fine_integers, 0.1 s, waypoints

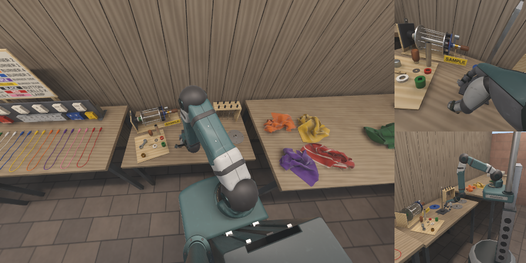R 521 147 86, 18 43 -89, 96 -27 6, 29, tips 15 16 124, 16 77 125, 6 43 74. Camera 10 154 926, 56 -15 -82, -26 -96 0
52092,14676,8621,-22540,-17291,-6001,2908,1515,1620,12437,1564,7708,12529,618,4346,7450

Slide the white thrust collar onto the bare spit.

54869,19843,8500,-22472,-17224,-6118,2991,1522,1512,12442,1566,7730,12531,618,4366,7384
